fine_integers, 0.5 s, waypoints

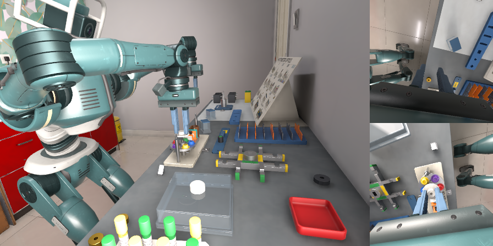R 441 -63 93, 0 1 -100, -100 0 0, 19. L 372 303 147, -1 1 -100, 100 0 -1, 30. Base. Camera 643 -619 290, -31 91 -29, 95 30 -8
44065,-6254,9343,-22230,22139,118,1875,37232,30268,14703,-22164,-22130,26,2975,0,0,0

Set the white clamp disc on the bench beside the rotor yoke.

44365,-6609,11061,-22248,22136,125,1390,37228,30263,14701,-22164,-22130,27,2975,-20,-1,0
